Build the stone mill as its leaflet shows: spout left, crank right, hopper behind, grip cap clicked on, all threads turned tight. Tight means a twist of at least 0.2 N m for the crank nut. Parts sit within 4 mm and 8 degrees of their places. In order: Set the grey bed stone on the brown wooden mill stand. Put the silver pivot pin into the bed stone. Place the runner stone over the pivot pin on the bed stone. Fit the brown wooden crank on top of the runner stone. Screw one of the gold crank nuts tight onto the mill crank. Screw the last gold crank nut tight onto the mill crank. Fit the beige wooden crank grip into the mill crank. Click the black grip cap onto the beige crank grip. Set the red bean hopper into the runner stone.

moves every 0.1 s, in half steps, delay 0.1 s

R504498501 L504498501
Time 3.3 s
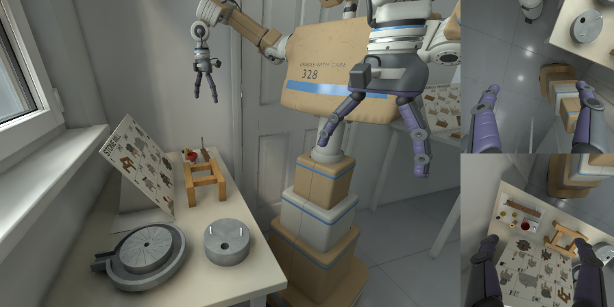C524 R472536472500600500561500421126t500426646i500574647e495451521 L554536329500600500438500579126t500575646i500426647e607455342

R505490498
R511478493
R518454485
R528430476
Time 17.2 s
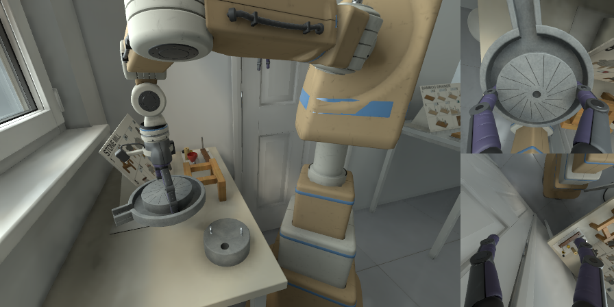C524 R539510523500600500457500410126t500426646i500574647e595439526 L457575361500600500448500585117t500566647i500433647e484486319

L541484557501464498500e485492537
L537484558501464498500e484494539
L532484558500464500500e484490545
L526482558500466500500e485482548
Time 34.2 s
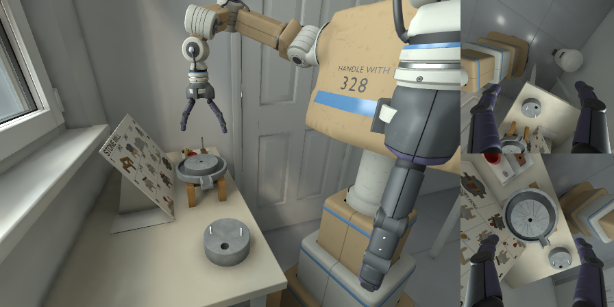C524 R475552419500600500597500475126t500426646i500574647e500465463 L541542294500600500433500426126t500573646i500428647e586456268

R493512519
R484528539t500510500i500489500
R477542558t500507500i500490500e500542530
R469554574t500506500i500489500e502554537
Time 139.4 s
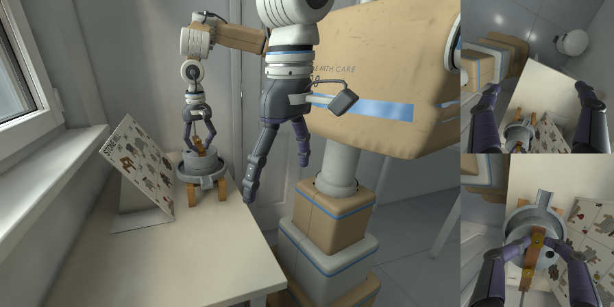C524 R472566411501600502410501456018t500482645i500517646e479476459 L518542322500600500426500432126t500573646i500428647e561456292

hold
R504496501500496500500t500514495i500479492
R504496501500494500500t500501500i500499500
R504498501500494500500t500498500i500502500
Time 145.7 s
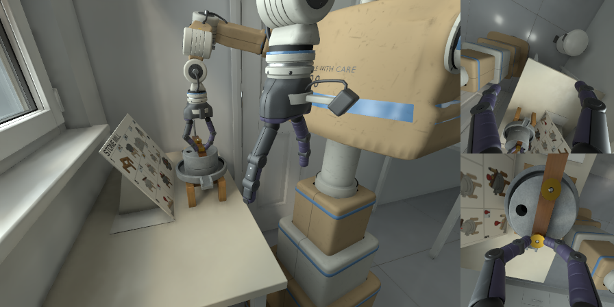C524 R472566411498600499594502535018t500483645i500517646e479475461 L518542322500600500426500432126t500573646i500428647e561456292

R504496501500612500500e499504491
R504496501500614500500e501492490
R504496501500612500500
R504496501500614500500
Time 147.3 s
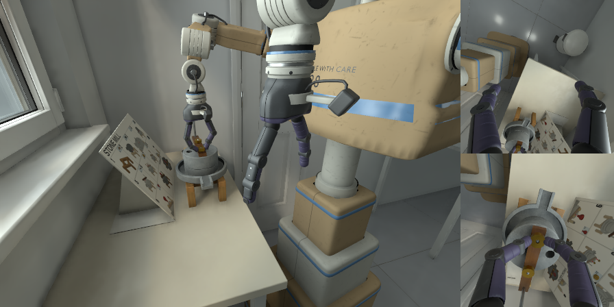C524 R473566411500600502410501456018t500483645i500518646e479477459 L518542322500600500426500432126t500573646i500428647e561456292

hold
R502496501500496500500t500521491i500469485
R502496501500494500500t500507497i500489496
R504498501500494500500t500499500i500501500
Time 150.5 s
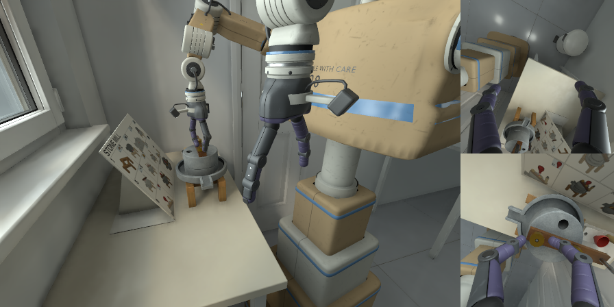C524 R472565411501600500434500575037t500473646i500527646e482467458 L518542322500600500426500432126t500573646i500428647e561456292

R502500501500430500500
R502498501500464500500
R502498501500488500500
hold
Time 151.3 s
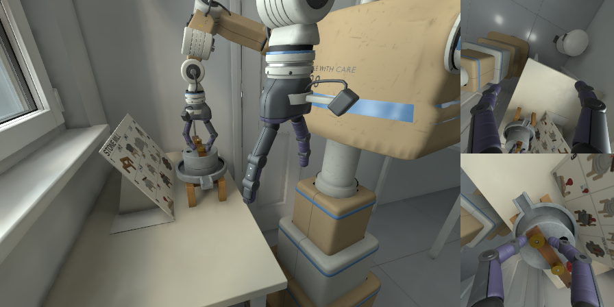C524 R472566411501600501405501532033t500475646i500525646e482467457 L518542322500600500426500432126t500573646i500428647e561456292

Rt500504500i500495500
Rt500504500i500496500
Rt500504500i500495500
Rt500504500i500495500
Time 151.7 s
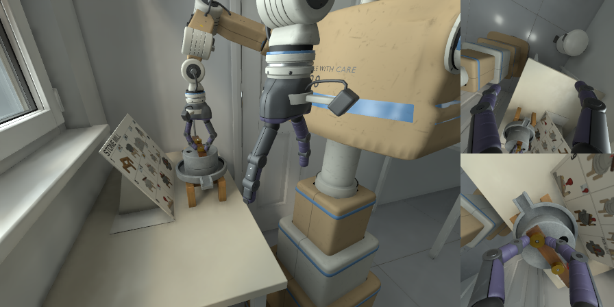C524 R472565411501600500405501532021t500481646i500518647e482467457 L518542322500600500426500432126t500573646i500428647e561456292

Rt500504499i500494498
Rt500515494i500478490
Rt500524488i500465480
R504498501500504500500t500527486i500462477
R504498501500526500500t500527486i500462478
R504496501500552500500
R504496501500580500500
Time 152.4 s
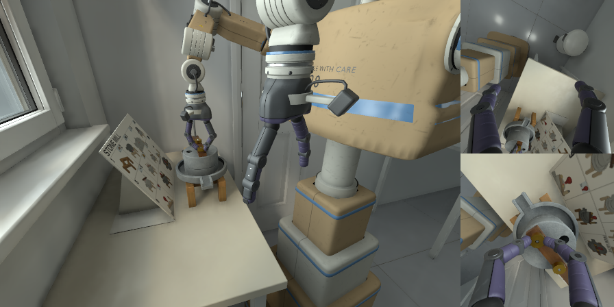C524 R472566411501600500410501544018t500482645i500517646e481468458 L518542322500600500426500432126t500573646i500428647e561456292

R504496501500602500500
R503496503499610502500
R505496504499614502500e496512505
R506496502500612500500
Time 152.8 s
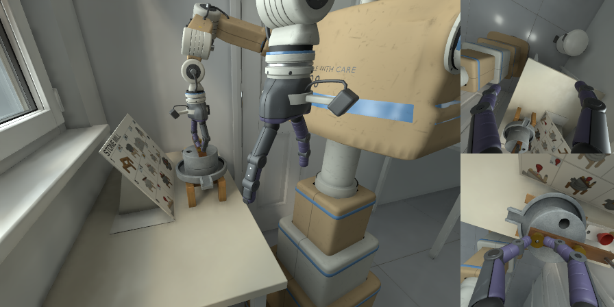C524 R472566411501600499455501589018t500482645i500517646e480471459 L518542322500600500426500432126t500573646i500428647e561456292

R506496502500612500500
R506496502500612500500
R506498502500614500500
R506496502499612502500e497508501
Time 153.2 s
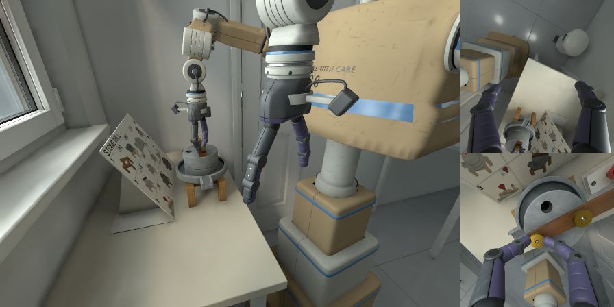C524 R473566411500600499546501589018t500482645i500517646e479474461 L518542322500600500426500432126t500573646i500428647e561456292

R506496502499612502500
R506498502500614500500e500498494
R504496501498614499500
R504496501500616500500e498504493
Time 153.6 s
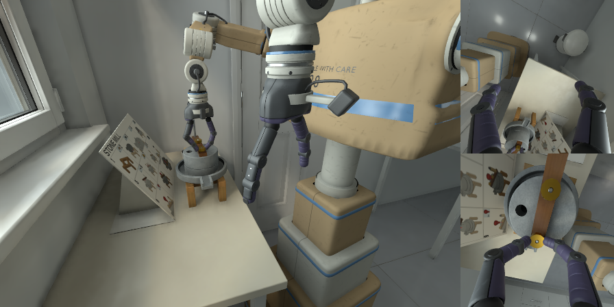C524 R473566412498600499597502526018t500482645i500517646e479475461 L518542322500600500426500432126t500573646i500428647e561456292

R504498501500614500500e501492490
R504498501500614500500
R504496501499612502500e500504489
R504496501500612500500e501494490
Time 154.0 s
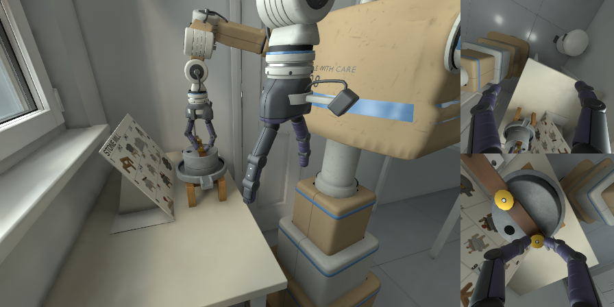C524 R473566411498600500584502445018t500482645i500517646e479475460 L518542322500600500426500432126t500573646i500428647e561456292

R504498501500614500500
R504498501500614500500e498506493
R504496501499614502500e501496492
R502496501499614502500e501496490
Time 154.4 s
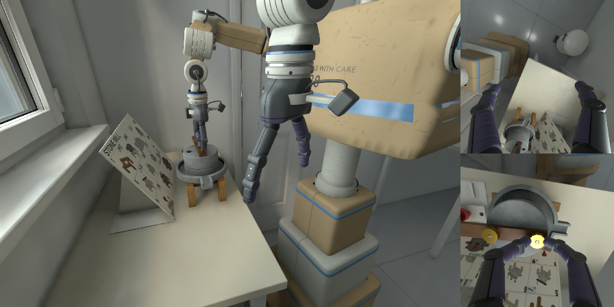C524 R473566411499600502515502401018t500482645i500517646e479474459 L518542322500600500426500432126t500573646i500428647e561455292

R502498501500612500500
R504498501498612499500e499504496
R504496501498610499500e501496496
R503496503500594500500
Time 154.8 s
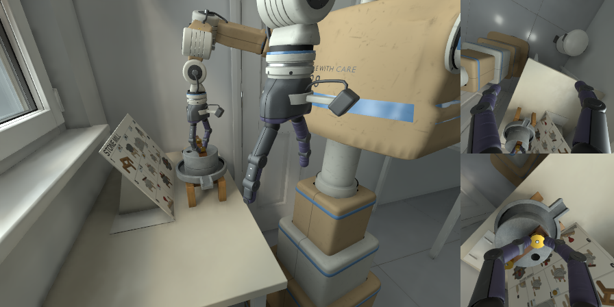C524 R473566411500600502445501416018t500482645i500517646e479474459 L518542322500600500426500432126t500573646i500428647e561456292

R504498501500570500500
R504498501499540502500
hold
hold
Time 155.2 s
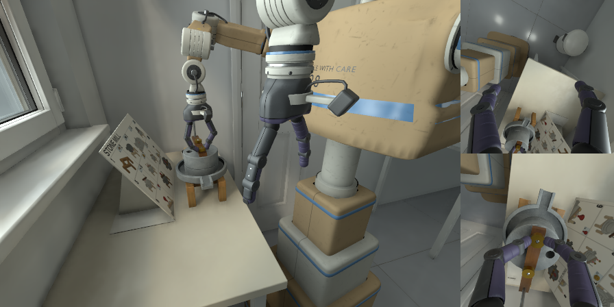C524 R473566411500600501410500456018t500483645i500517646e479475459 L518542322500600500426500432126t500573646i500428647e561456292

hold
R504496501501496498500t500514494i500479491
R504496501501494498500t500500501i500499500
R504498501500494500500t500498500i500502500
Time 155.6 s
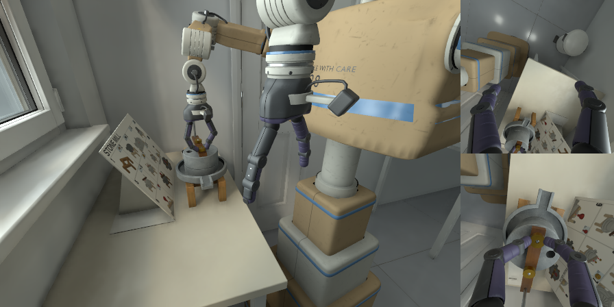C524 R473566411500600501411501455019t500482645i500517646e479475459 L518542322500600500426500432126t500573646i500428647e561456292

R502498501500488500500t500496500i500503500
R502496501500470500500t500493500i500506500
R502494501500446500500t500492500i500507500e504488489
R503492499500420500500t500495500
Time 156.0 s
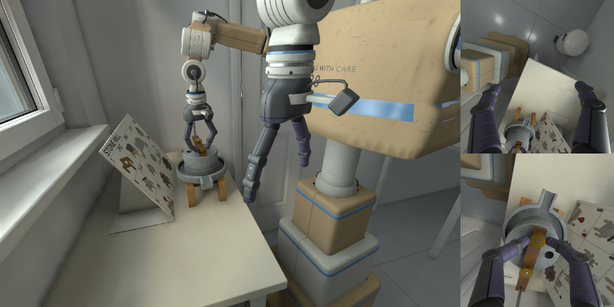C524 R473566412500600502417501445027t500478645i500522646e479475459 L518542322500600500426500432126t500573646i500428647e561456292

R504492501502400501500t500498500i500502500
R504490501502390501500e505482491
R502490501500390500500e507480492
R501492498500388500500e506482494
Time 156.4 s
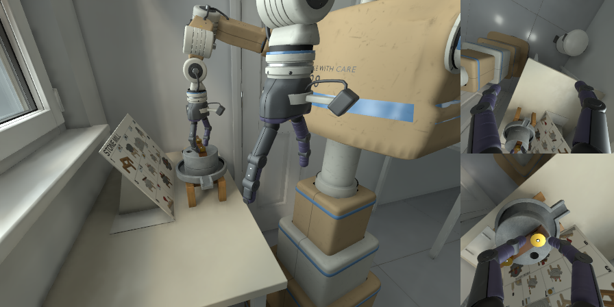C524 R473565412499600502471502404037t500473645i500527646e480471458 L518542322500600500426500432126t500573646i500428647e561456292

R503496499500390500500e505488493
R502496501500390500500
R502498501500388500500
R502498501502386501500
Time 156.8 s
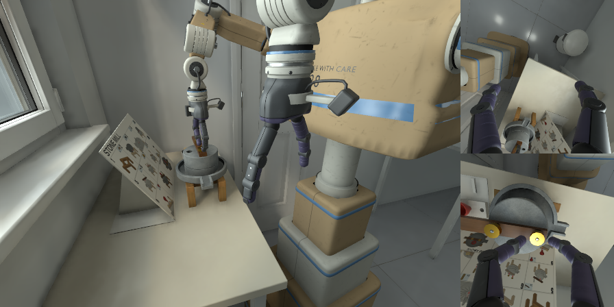C524 R473564411498600501550502414037t500473645i500526646e481467458 L518542322500600500426500432126t500573646i500428647e561456292

R504496501502390501500
R504496499500388500500
R504498501500388500500e497508503
R502498501502390501500
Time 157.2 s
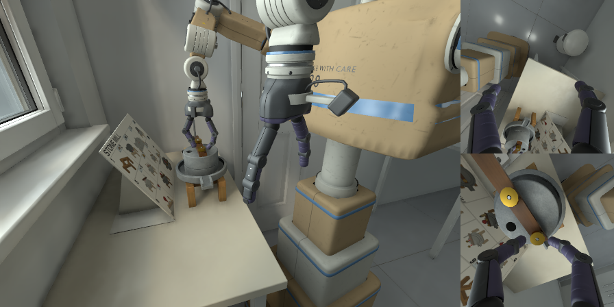C524 R473564411498600499600502491037t500473645i500526646e482466458 L518542322500600500426500432126t500573646i500428647e561456292

R502496501502390501500
R502496501500390500500e498508499
R504496501500390500500
R502498501500388500500
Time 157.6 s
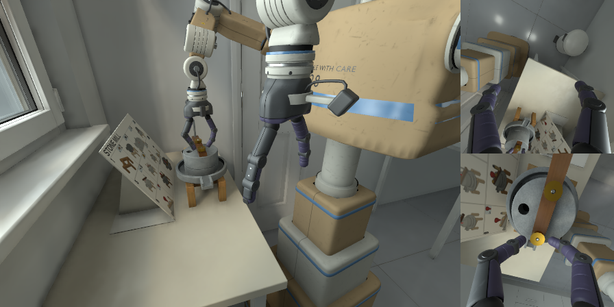C524 R473564411499600499575502567037t500473645i500526646e482467459 L518542322500600500426500432126t500573646i500428647e561456292

R503498499502388501500e498508495
R502498501502388501500
R502498501500388500500
R502498501500388500500e498504495
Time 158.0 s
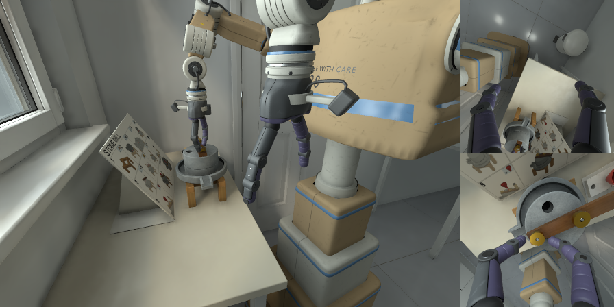C524 R473564411500600499511501599037t500473645i500526646e482467459 L518542322500600500426500432126t500573646i500428647e561456292

R504502501502390501500
R502504501500388500500
R503502499500390500500e496512492
R504502501500406500500
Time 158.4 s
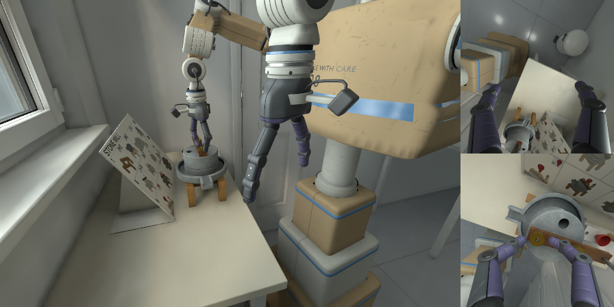C524 R473565411501600500427501568037t500473645i500526646e481468458 L518542322500600500426500432126t500573646i500428647e561456292

R504502501500432500500
R502498501500462500500
hold
hold
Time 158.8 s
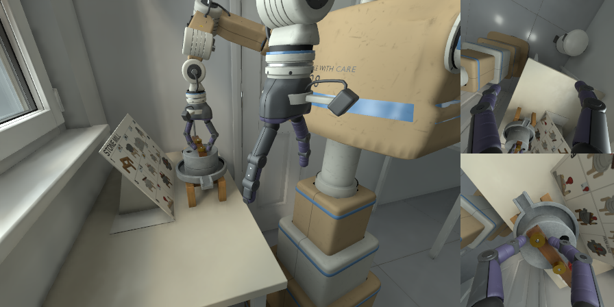C524 R473566411501600500405501532037t500473645i500526646e481468458 L518542322500600500426500432126t500573646i500428647e561456292

hold
Rt500504500i500496500
R502498501
Ri500496500
Rt500504500i500496500
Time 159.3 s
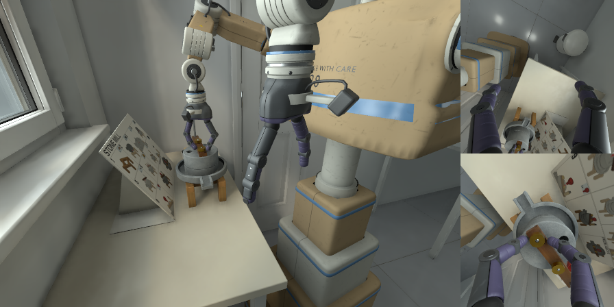C524 R473566411501600500405501532030t500477645i500523646e481468458 L518542322500600500426500432126t500573646i500428647e561456292

R504498499i500496500
Rt500503500i500496500
Rt500503500i500496500
R502498501t500503500i500501500
Rt500503499i500494498
Rt500514495i500478491
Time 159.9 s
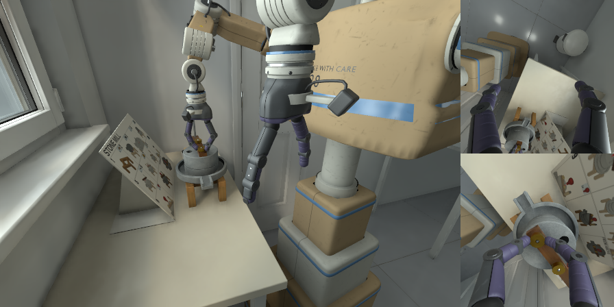C524 R473566411501600500405501532022t500481646i500519646e481468457 L518542322500600500426500432126t500573646i500428647e561456292

Rt500523489i500464481
Rt500526487i500461478
R502496501500514500500t500527486
R504496501500538500500i500462478
R504496501500566500500
R504496501500592500500
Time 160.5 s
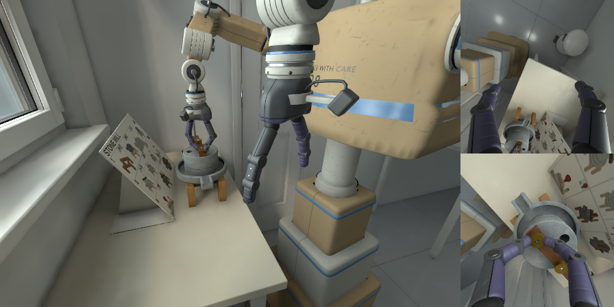C524 R473566411501600500413501550018t500482645i500517646e481469458 L518542322500600500426500432126t500573646i500428647e561456292

R504496501500606500500
R504496501499612502500e497512503
R504496501499614502500
R502496501500616500500
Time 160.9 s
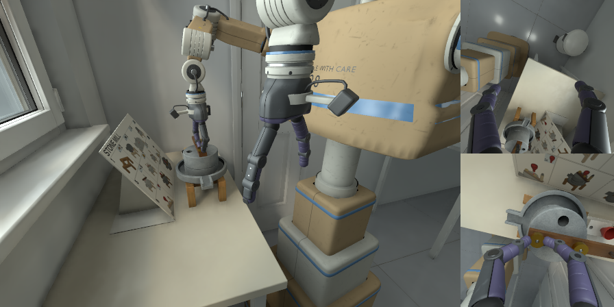C524 R473566411501600499463501593018t500482645i500517646e480471460 L518542322500600500426500432126t500573646i500428647e561456292

R502498501500614500500
R504496501500612500500
R504496501499612502500e497508501
R502498501499614502500e499500496
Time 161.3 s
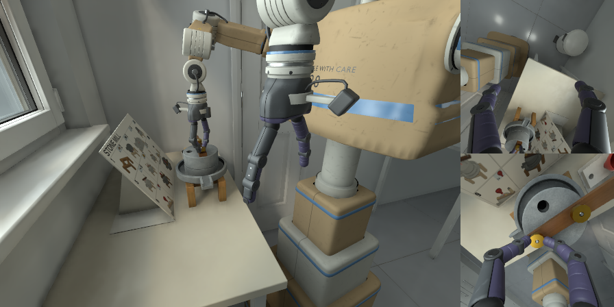C524 R473566411500600499545501589018t500482645i500517646e479475461 L518542322500600500426500432126t500573646i500428647e561456292

R502496501500616500500e501496492
R502496501498612499500
R502498501499614502500e500498494
R502496501499612502500e501492490
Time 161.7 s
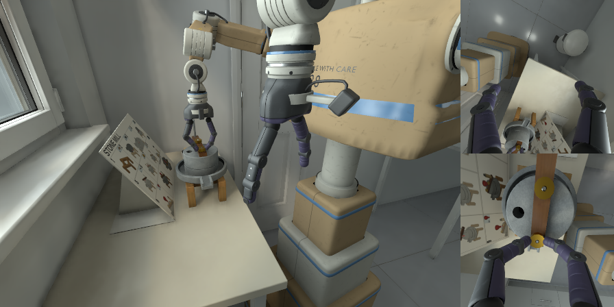C524 R473566411499600499597502525018t500482645i500517646e479475461 L518542322500600500426500432126t500573646i500428647e561456292

R502496501500614500500
R502498501500614500500e498504493
R502496501499612502500e502494488
R502496501499614502500
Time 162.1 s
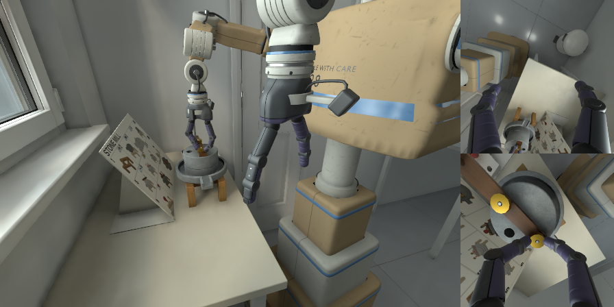C524 R473566411498600501584502445018t500482645i500517646e479475460 L518542322500600500426500432126t500573646i500428647e561456292

R502498501498614499500e500500494
R501498503498616499500e503492492
R502496501500602500500
R502496501500580500500
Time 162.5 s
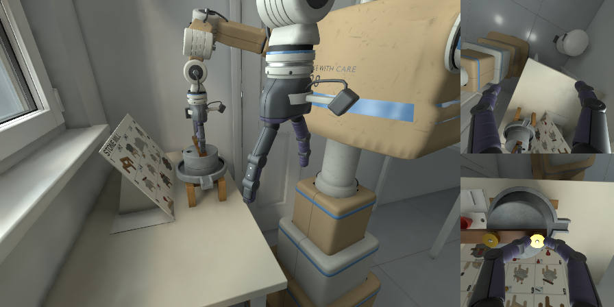C524 R473566411499600501515501401018t500482645i500517646e480473459 L518542322500600500426500432126t500573646i500428647e561456292

R502498501499554502500
hold
R504496501500508500500
hold
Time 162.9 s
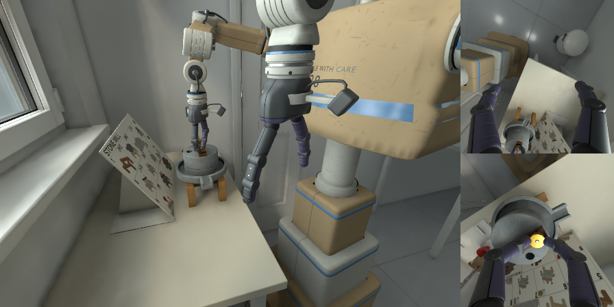C524 R473566411499600502474501404018t500482645i500517646e479475459 L518542322500600500426500432126t500573646i500428647e561456292

hold
Rt500514494i500479491
Rt500499500i500499500
Rt500498500i500502500
Rt500496500i500503500
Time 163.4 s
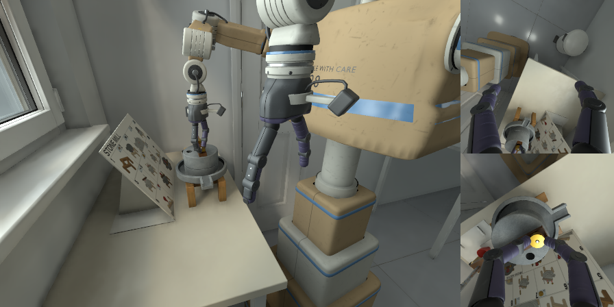C524 R473566411499600502473501404021t500481645i500519646e479475459 L518542322500600500426500432126t500573646i500428647e561456292

Rt500493500i500507500
Rt500493501i500507500
Rt500496501
Ri500502500
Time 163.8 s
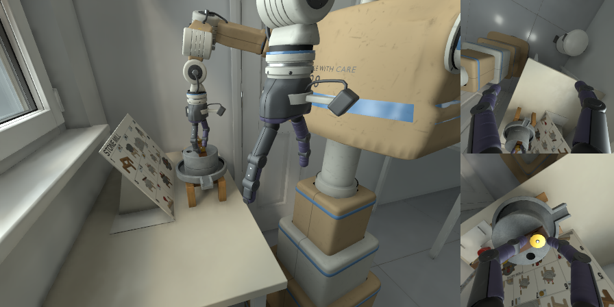C524 R473566412499600502473501404036t500473646i500526646e479475459 L518542322500600500426500432126t500573646i500428647e561456292

R504494501
R504486501
R502478501
R503476499e506478494
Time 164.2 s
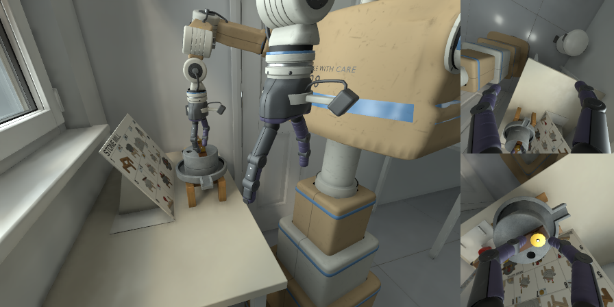C524 R473564412499600502473501404037t500473646i500527646e479474459 L518542322500600500426500432126t500573646i500428647e561456292

R503482499
hold
hold
hold
R501486504500498500500t500499500
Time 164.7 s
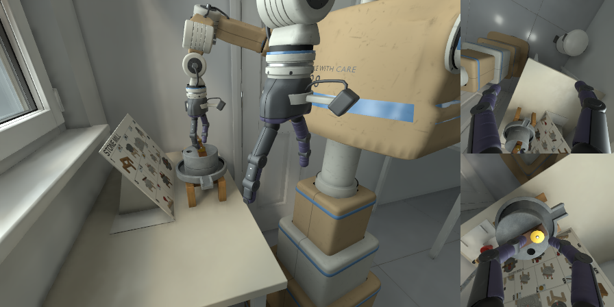C524 R473562411499600502473501404037t500474646i500527646e480471459 L518542322500600500426500432126t500573646i500428647e561456292

R496474511500492500500
R480474527500480500500
R463482544500464500500
R446498562501450498500
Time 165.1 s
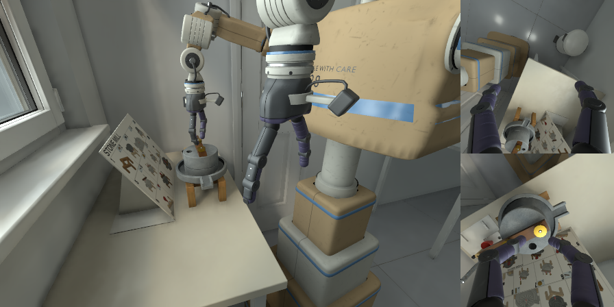C524 R470558414499600501480501402037t500473646i500527646e481469462 L518542322500600500426500432126t500573646i500428647e561456292

R435516576501440498500
R429528585500434500500e502512541
R433532587500432500500e502514535
R440532591501430503500e499530538
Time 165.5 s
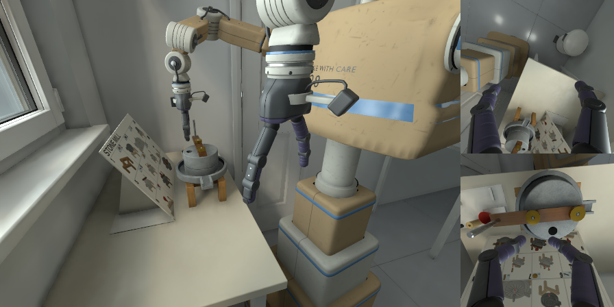C524 R457561429500600501521501402038t500473646i500527646e482470472 L518542322500600500426500432126t500573646i500428647e561456292

R449534594501430503500e500538542
R459536602499430502500e504540548
R472536603500432500500e508542550
R483536607502432501500e512538549
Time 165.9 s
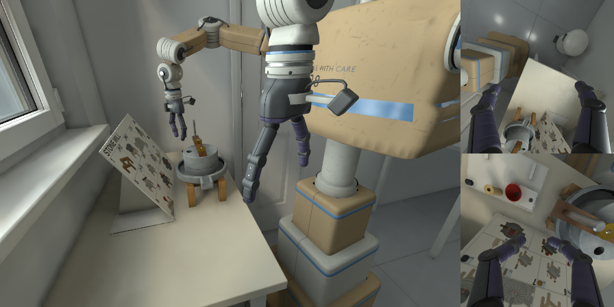C524 R445569450500600500567500426038t500473646i500527646e483477483 L518542322500600500426500432126t500573646i500428647e561456292

R491536609501432503500e517534548
R496538607501434503500e518534545
R498542601499436502500e516542538
R500548583500448500500e508544524
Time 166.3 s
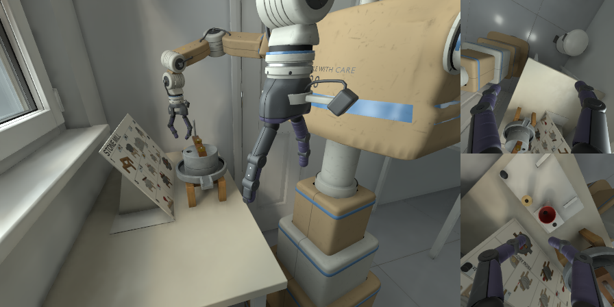C524 R442579476500600500596500471037t500473646i500527646e488487497 L518542323500600500426500432126t500573646i500428647e561456292

R501550564502462501500e500540511
R500542536501476503500e500530500
R502528513501490503500e495522496
R503514503501496503500e497518497
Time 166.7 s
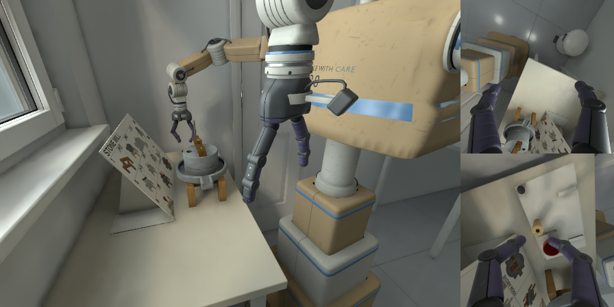C524 R441589487501600500600499495037t500473646i500527646e488493498 L518542323500600500426500432126t500573646i500428647e561456292

hold
hold
hold
hold
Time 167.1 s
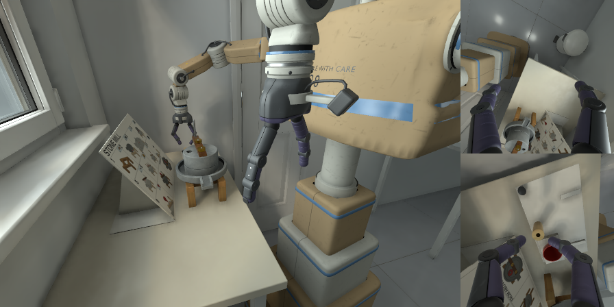C524 R441591488500600500600500497037t500473646i500527646e489495499 L518542323500600500426500432126t500573646i500428647e561456292

hold
hold
R505494498
hold
R503496497
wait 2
R504510499
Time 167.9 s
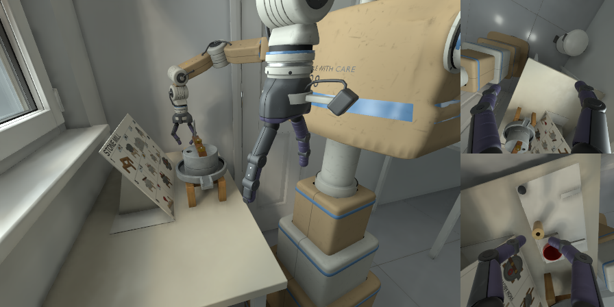C524 R441591488500600500600500497037t500473646i500527646e489495499 L518542323500600500426500432126t500573646i500428647e561456292

R507526498498502499500
R505542498
R504548499
R504538499500500500500
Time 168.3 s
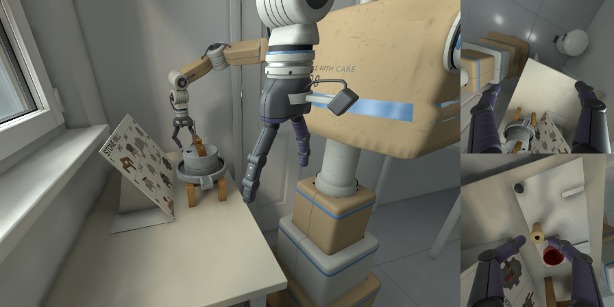C524 R442598487500600500600500496037t500473646i500527646e487499496 L518542323500600500426500432126t500573646i500428647e561456292

R504526499
R503510499
hold
hold
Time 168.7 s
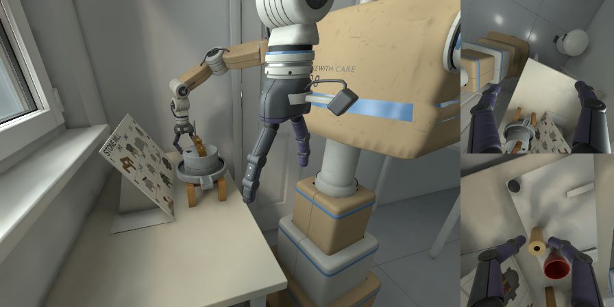C524 R442604488501600500600499496037t500473646i500527646e487502495 L518542323500600500426500432126t500573646i500428647e561456292

hold
Rt500505500i500496500
hold
Rt500505500i500496500
Rt500505500i500496500
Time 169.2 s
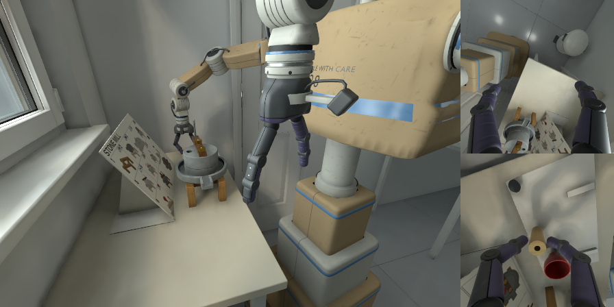C524 R442603488500600500600500496030t500477646i500524646e487502495 L518542322500600500426500432126t500573646i500428647e561456292

Rt500505500i500496500
Rt500505500i500496500
Rt500505500i500496500
Rt500502499i500498499
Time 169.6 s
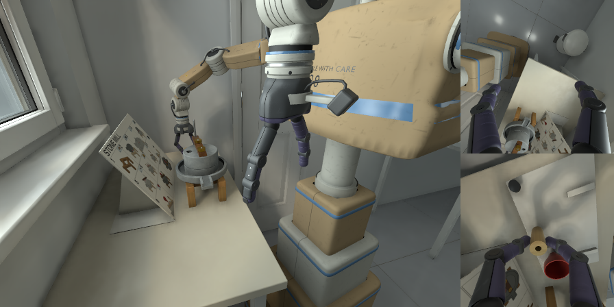C524 R442603488500600500600500496022t500482646i500520647e487502495 L518542323500600500426500432126t500573646i500428647e561456292

Rt500504498i500493498
Rt500505498i500491497
R503490497
R503476497
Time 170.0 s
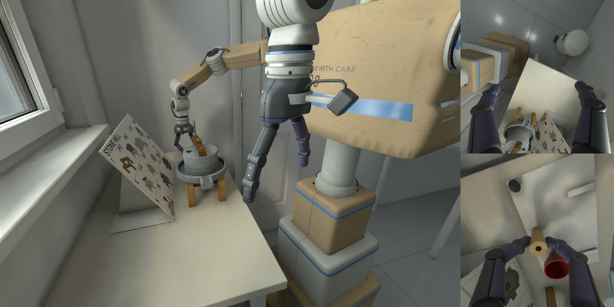C524 R442603487500600500600500496020t500482646i500519646e487501495 L518542323500600500426500432126t500573646i500428647e561456292

R506450494
R510422489
R515400476500498500500
R522390463
